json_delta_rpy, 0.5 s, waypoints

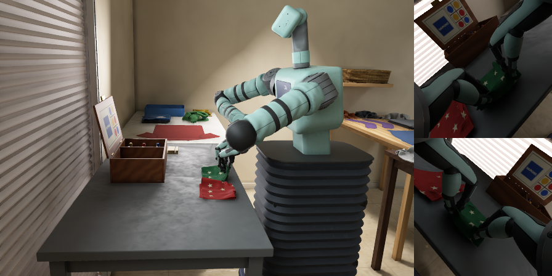R 329 -70 43, -3 23 -97, 98 19 2, 0, tips 16 32 106, 16 44 106, 7 43 108. L 329 3 43, -2 -22 -97, -98 18 -2, 0, tips 13 -30 106, 17 -42 105, 3 -42 106. Base. Camera 516 1252 478, -8 -97 -24, -100 8 3

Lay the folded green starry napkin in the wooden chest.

{"right": {"position": {"x": 120.2, "y": -5.9, "z": 153.5}, "rotation": {"roll": -0.4, "pitch": 0.6, "yaw": 0.1}, "thumb": {"thumb_x": -0.7, "thumb_y": 27.8, "thumb_z": -10.1}, "index": {"index_x": 0.0, "index_y": -15.6, "index_z": -6.3}, "middle": {"middle_x": -2.9, "middle_y": -11.1, "middle_z": -6.0}}, "left": {"position": {"x": 119.5, "y": -4.4, "z": 154.9}, "rotation": {"roll": -0.2, "pitch": 0.5, "yaw": -0.1}, "thumb": {"thumb_x": 2.3, "thumb_y": -24.5, "thumb_z": -9.8}, "index": {"index_x": -1.1, "index_y": 15.6, "index_z": -6.8}, "middle": {"middle_x": 0.5, "middle_y": 7.5, "middle_z": -3.9}}, "base": {"forward": 0.0, "left": -0.1, "turn_left": 0.0}}
